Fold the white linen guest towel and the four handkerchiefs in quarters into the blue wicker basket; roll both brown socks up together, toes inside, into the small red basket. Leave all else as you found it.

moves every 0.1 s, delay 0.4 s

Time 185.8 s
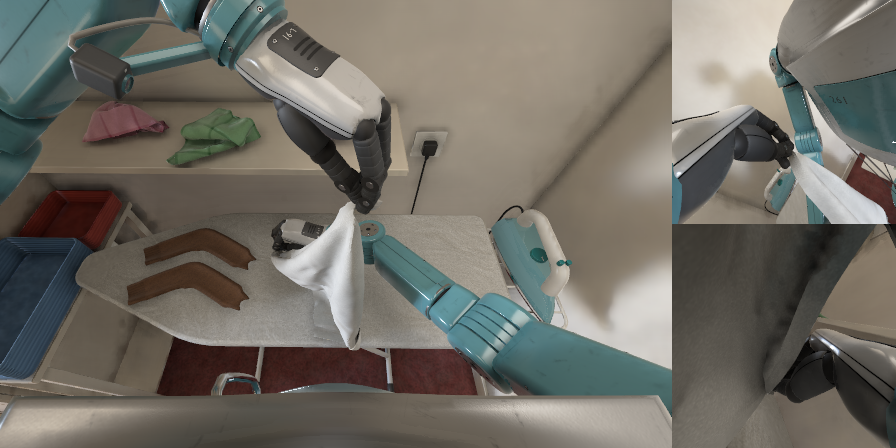C555 R471646339438576519427435521000t515538623i521548625m505540621e555598274 L508550294522597490412525541000t515446622i522440625m505461620e416546302 E500554

L500500500
hold
hold
hold
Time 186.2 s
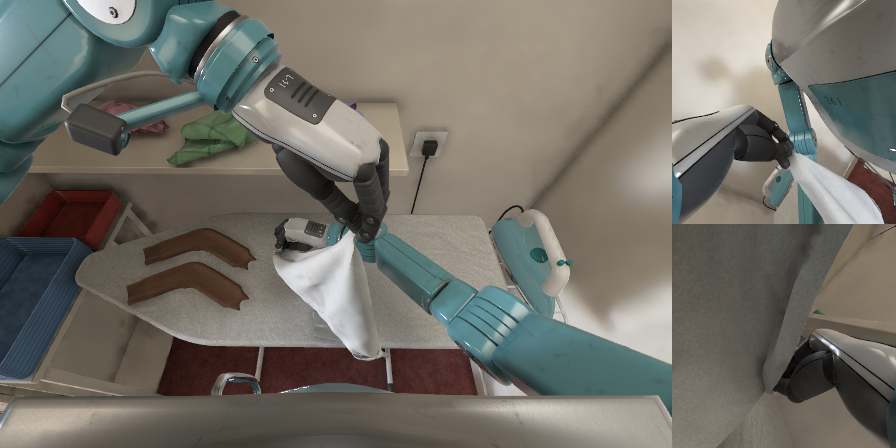C555 R472647340438576519427436521000t515538623i521548625m505540621e555596276 L508554288523597491410525536000t515446622i522440625m505461620e413547300 E500554

hold
hold
hold
hold
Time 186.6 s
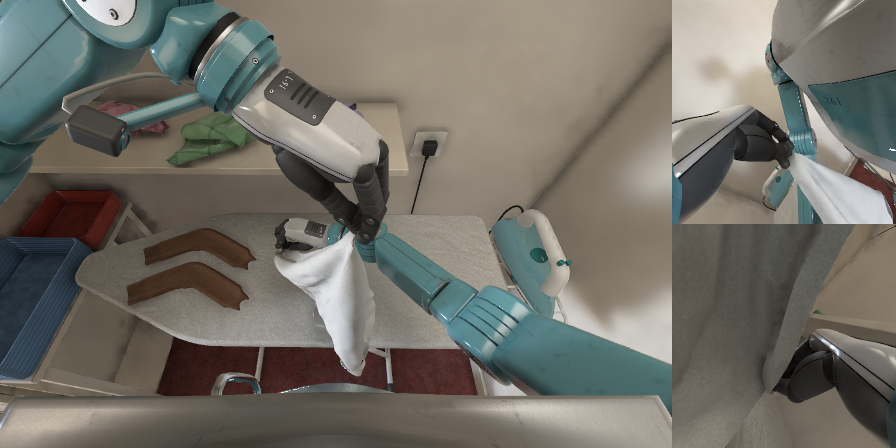C555 R472647341438576519427436521000t515538623i521548625m505540621e555596276 L507554288523597491410525536000t515446622i522440625m505461620e413547300 E500554

hold
hold
hold
hold
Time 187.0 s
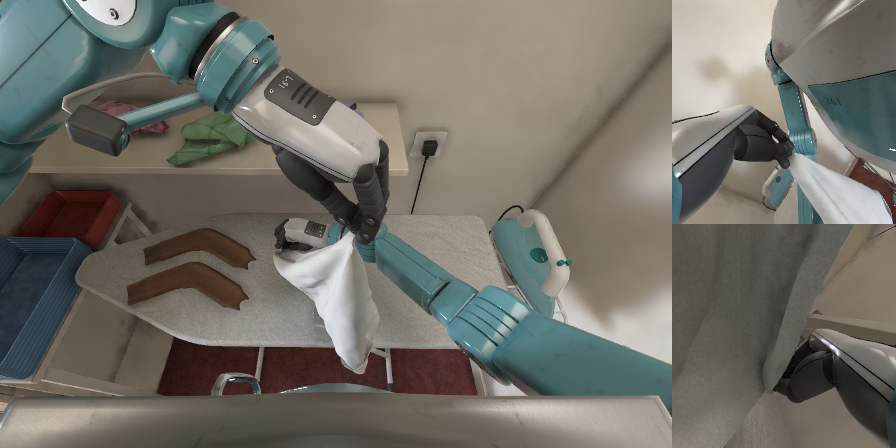C555 R472647340438576519427436521000t515538623i521548625m505540621e555596275 L507554288523597491410525536000t515446622i522440625m505461620e413547300 E500554

hold
hold
hold
hold
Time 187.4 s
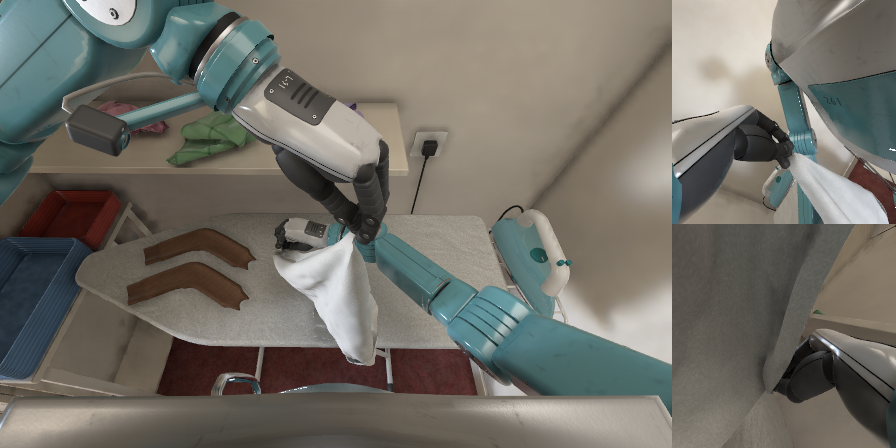C555 R472647340438576519427436521000t515538623i521548625m505540621e555596275 L508554288523597491410525536000t515446622i522440625m505461620e413547300 E500554

hold
hold
hold
hold
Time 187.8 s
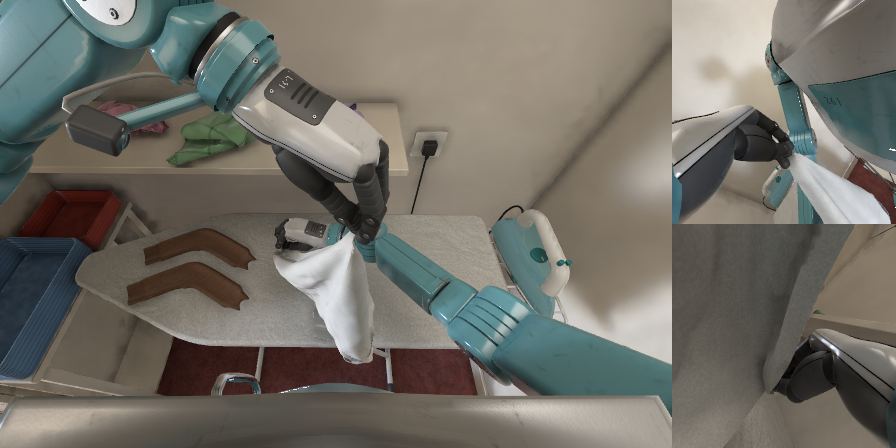C555 R472647340438576519427436521000t515538623i521548625m505540621e555596275 L508554288523597491410525536000t515446622i522440625m505461620e413547300 E500554

hold
hold
hold
hold
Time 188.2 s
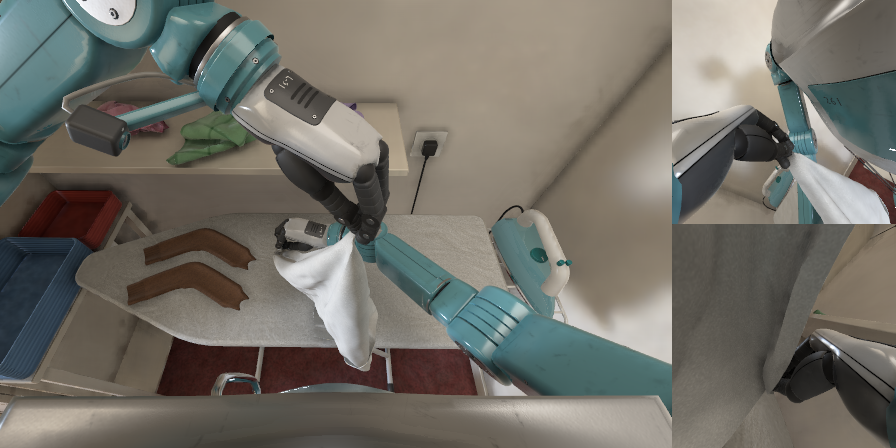C555 R472647340438576519427436521000t515538623i521548625m505540621e555596275 L507554288523597491410525536000t515446622i522440625m505461620e413547300 E500554

hold
hold
hold
hold
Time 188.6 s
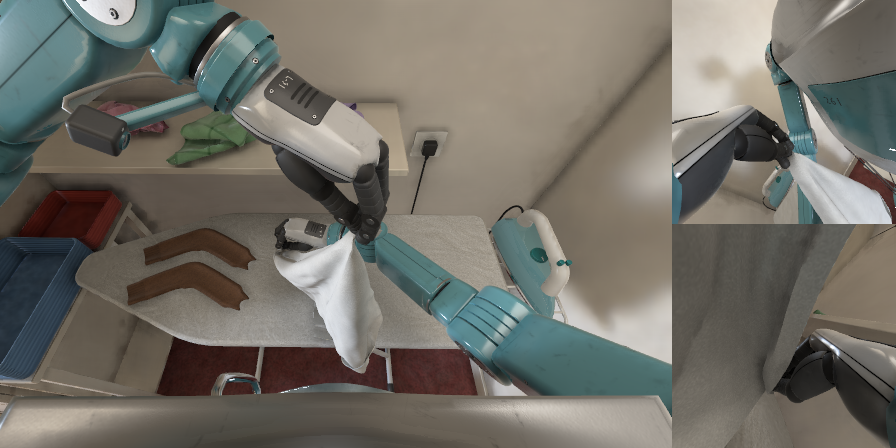C555 R472647340438576519427436521000t515538623i521548625m505540621e555596275 L507554288523597491410525536000t515446622i522440625m505461620e413547300 E500554

hold
hold
hold
hold
